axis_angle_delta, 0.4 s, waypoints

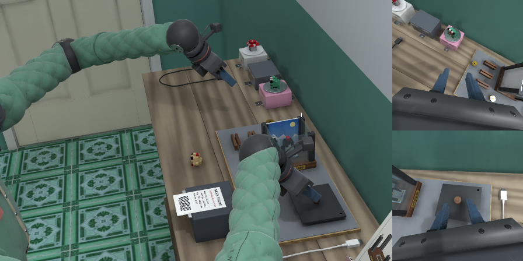R 843 23 853, 59 23 -77, 36 -93 0, 40. L 736 466 942, 56 19 -80, 32 -95 0, 40. Camera 517 -1003 1732, 6 84 -54, 99 -14 -9

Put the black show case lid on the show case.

right position: 2.0 0.7 -2.8
left position: 0.1 -0.1 0.0
